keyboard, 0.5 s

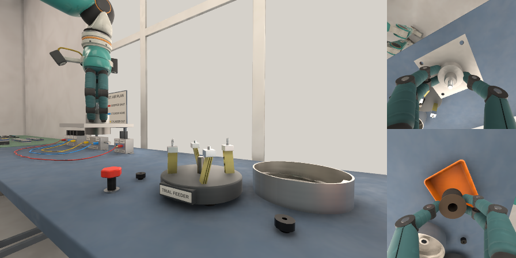R 328 49 148, 1 100 1, -55 1 -84, 37, tips 0 -27 145, 12 28 146, -12 27 146. L -218 -24 395, 0 100 0, -46 0 89, 38, tips 0 28 145, 12 -28 146, -12 -28 146. Base. Camera 145, 0 2 100, 100 0 0

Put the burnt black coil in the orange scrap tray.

R> a2 f52 s5 x15 thumb 0 -4 2 index 0 3 1 middle 0 3 1 L> x15
